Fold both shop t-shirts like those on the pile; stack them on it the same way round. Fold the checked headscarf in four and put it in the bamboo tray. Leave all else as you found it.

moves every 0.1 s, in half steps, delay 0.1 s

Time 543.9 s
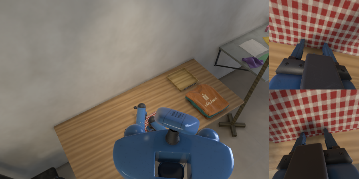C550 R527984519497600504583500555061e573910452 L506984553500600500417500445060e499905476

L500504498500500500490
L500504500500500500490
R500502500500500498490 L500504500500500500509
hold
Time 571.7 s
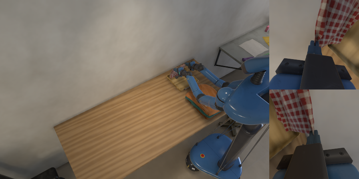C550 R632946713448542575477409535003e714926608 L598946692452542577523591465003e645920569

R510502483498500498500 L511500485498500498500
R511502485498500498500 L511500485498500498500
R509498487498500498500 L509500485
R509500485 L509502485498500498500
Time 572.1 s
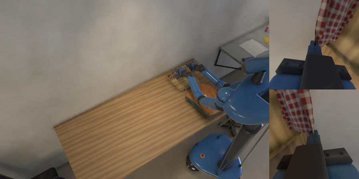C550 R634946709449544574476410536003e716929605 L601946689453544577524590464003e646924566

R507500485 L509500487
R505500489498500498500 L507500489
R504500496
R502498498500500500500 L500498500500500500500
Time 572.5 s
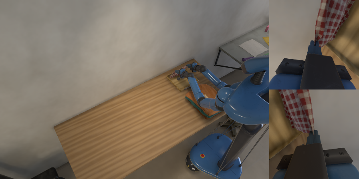C550 R636947706449546573475411538003e717930603 L602947686453545576525589462003e647926563

R500500500
hold
hold
hold
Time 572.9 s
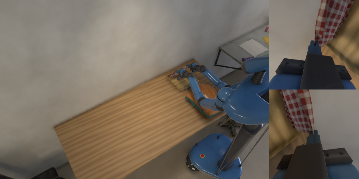C550 R636947706449546573475411538003e717930603 L602947686453545576525589462003e647926563

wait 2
R500498500 L500498500
R500492500 L500492500
R500488502502500502500 L498488500
R498484502 L498484502502500502500
R498484502 L498484504
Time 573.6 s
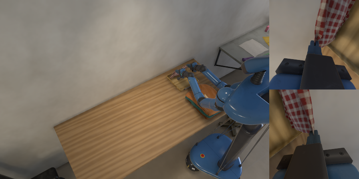C550 R636945706449545573475411537003e717930603 L602945686453545576525589462003e647926563

R496480504502500502500 L498482504502500502500
R497478506504500502500 L497480506
R495476511504500502500 L495478509504500502500
R493476511504500502500 L493474511
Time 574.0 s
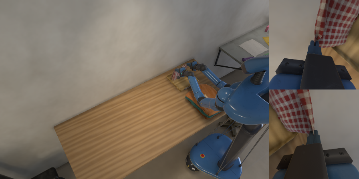C550 R635941707449543574476410536003e716930604 L602942687453543577523590464003e647925564

R491474513504500502500 L491474513504500502500
R489474515504500502500 L490472517504500502500
R488472521504500504500 L486472521504500502500
R484470526504500504500 L484470526504500504500
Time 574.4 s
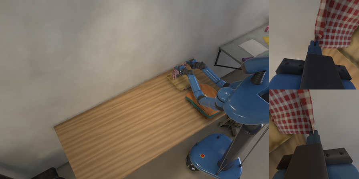C550 R633936711448540575477409533003e714927607 L600936690452540578522591466003e646922567

R483474530504500502500 L483474528504500504500
R483478532504500502500 L481478530504500502500
R483484530504500504500 L481486530504500502500
R483490528504500504500 L483490528504500504500
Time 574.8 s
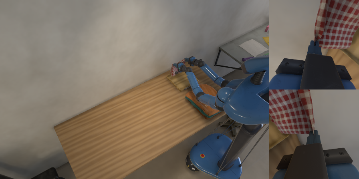C550 R629931717447537577479407530003e711922612 L596931697452537579520593469003e643916573

R484494526504500502500 L484494526504500502500
R486494523504500502500 L486494523504500502500
R486496521 L488496521504500502500
R488498519502500502500 L488496519
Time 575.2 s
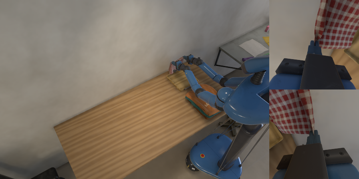C550 R626929723447534578481406528003e708916616 L592929703451534580519594472003e641909578

R490496517502500502500 L490498517502500502500
R491496515502500502500 L491498515
R493498513502500502500 L491498513502500502500
R493498511 L493498511
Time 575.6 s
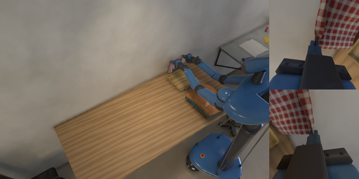C550 R623929727446532578482405526003e705911619 L590929707451532581518595474003e639902582

L497500506
R498498500
hold
R500498500
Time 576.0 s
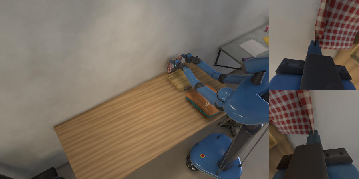C550 R622929729446531578482405526003e704909621 L589929709450531581517595474003e638898585

hold
hold
hold
hold
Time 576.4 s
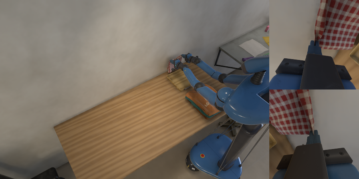C550 R622929729446531578482405526003e704909621 L589929708450531581517595474003e638898585

hold
hold
hold
hold
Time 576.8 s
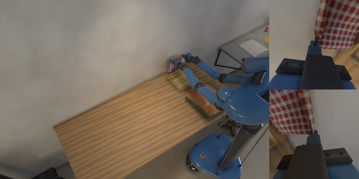C550 R622929729446531578482405526003e704909621 L589929708450531581517595474003e638898585

hold
hold
R500500498
R500510498e500514500 L500510500e500512500
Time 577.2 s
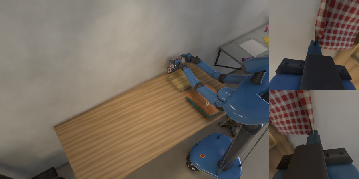C550 R622929729446531578482405526003e704909621 L589929708450531581517595474003e638898585

R500526500e500530500 L500526500e500530500
R500540500e500542500 L500540500e500542500
R500542502e502544500 L500542500e500544500
R500536500e502538500 L500536500e500538500
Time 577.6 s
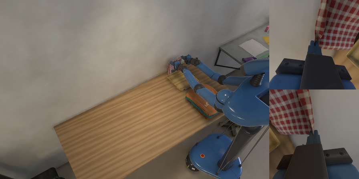C550 R622936729446531578482405526003e704915621 L589936708450531581517595474003e638903585

R502520500e500524500 L500520500e500522500
R502504498 Le500506500
hold
R500498498
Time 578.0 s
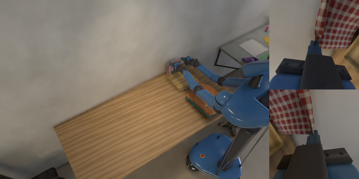C550 R622939729446531578482405526003e704920621 L588939709450531581517595474003e638908585

hold
hold
L502500498
R503500494 L503500494
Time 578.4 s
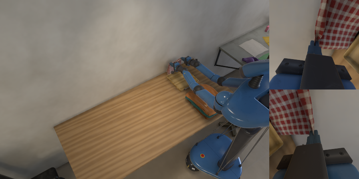C550 R622940729446531578482405526003e704920621 L589940709450531581517595474003e638909584

R507500489 L505500489
R507498487498500498500 L507500487498500498500
R507500487 L509500487
R509502487498500498500 L509502485498500498500
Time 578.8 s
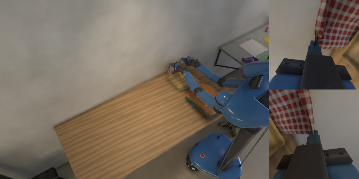C550 R623939727446533578482405527003e705922619 L590940707451532581518595473003e639913582

R509504485 L511504485498498498500
R510504483498500498500 L512504483498498498500
R512504479496500498500 L512504479496500498500
R514504479496500498500 L514506477496500496500
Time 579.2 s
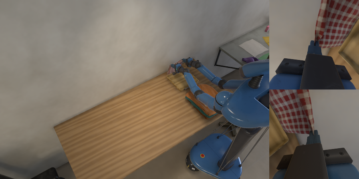C550 R625941723447535577480406529003e707926617 L592941703451535580519594471003e641918579

R514506477496500496500 L516508474496500496500
R516510474496500496500 L516510474496500496500
R517510472494500497500 L515510472493500495500
R517514470491500495500 L517512470491500495500
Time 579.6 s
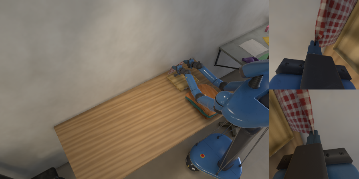C550 R629943718448539576478408532003e710931613 L595943697452539578522592467003e643925574

R517516470489500493500 L519516470489500493500
R519518470489500493500 L519518470489500493500
R519520468489498493500 L519520468489500493500
R517522470489500493500 L517522470489500493500
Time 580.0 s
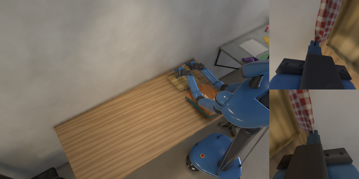C550 R633946711450547572474412539003e712935610 L600946691454548575526588460003e644930570

R517522472489500493500 L515522472489500493500
R516520474487500493500 L516520474489500493500
R514518479487500493500 L514520477487500493500
R512518481489500493500 L512518481489500493500
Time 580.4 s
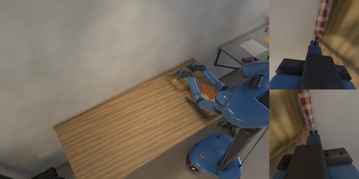C550 R636951705452556568469417547003e714938607 L603951685457556571531583453003e646933567

R510518481491500495500 L512518483489500493500
R508516483491500495500 L510516483489500495500
R509514485491500495500 L509514485491498495500
R507512487491500495500 L507514489493498495500
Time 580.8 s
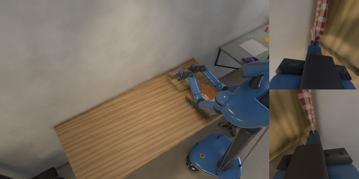C550 R639955701455562564466422552003e715939605 L605955681460563566534577447003e646934566

R507512489494500497500 L507512489494500497500
R505512491494500497500 L505510489494500497500
R505510493494500497500 L505508491496500496500
R504504496 L504504496498500498500
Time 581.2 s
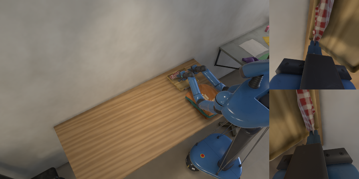C550 R640958699457567560464426556003e716939605 L607958679461567563537574444003e647935565

hold
hold
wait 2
R503504494498500498500 L502504496498500498500
R505510489496500496500 L505510489496500496500
